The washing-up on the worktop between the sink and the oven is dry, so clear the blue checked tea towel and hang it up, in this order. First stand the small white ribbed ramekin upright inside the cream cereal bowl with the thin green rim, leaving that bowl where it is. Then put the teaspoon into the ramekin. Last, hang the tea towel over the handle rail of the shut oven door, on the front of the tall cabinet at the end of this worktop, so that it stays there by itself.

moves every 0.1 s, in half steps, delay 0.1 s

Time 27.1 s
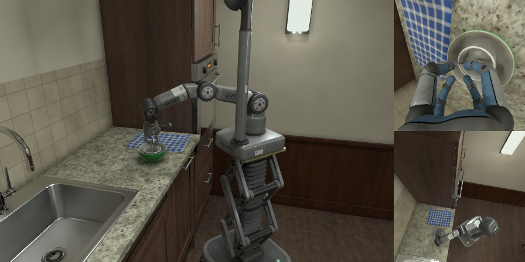C521 R444641599499590545424528441026t500480623i520500623m500520623r480500623e509574592

R526478534483532506500
R526478534483532506500
R525478535486532507500
R525478536486532507500
R526478534485532506500
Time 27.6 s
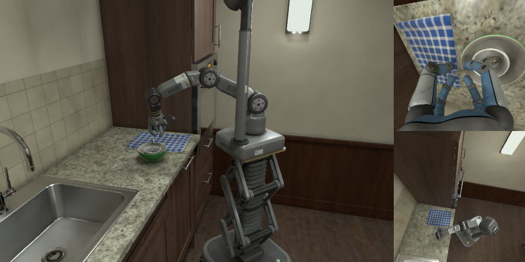C521 R450636607503595532410517460026t500480623i520500623m500520623r480500623e513561601

R522482529487526505500
R518486522491520505500
R511492512
R506496504498504501500
hold
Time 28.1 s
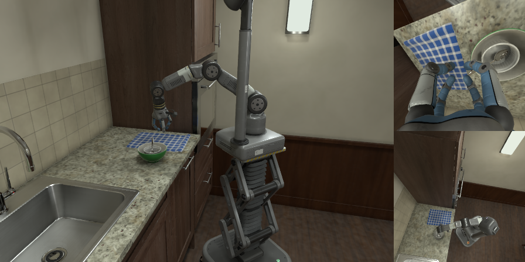C521 R453634612505597524404511474026t500480623i520500623m500520623r480500623e516556606

hold
Rt500499500
Rt500492503i510500503m500507503r490500503
Rt500475505i534500505m500524505r466500505
Rt500460503i554500498m500542503r446500498
Rt500460498i559500487m500544498r441500487
Rt500470495m500532495
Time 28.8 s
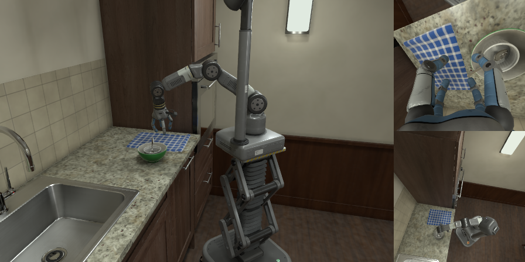C521 R453634612505597524404511474086t500449629i559500627m500549629r441500627e516556606

Rt500484495
Ri511500493m500507497r489500492
Ri509500493r491500493
R504498503t500504500m500495499
R510498511496508502500t500513500m500489500
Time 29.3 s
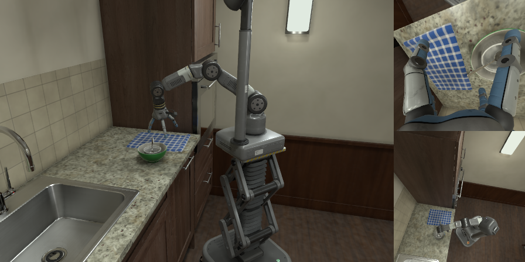C521 R453634612505597524404511474126t500427623i594500611m500572623r407500611e516556606

R518500522493516504500m500489500
R527504535489524505500t500510500i503500497m500489500
R533506546486530507500t500507500m500490500
R537506551484532508500t500505500m500489500
R538510552484534508500t500505500m500489500
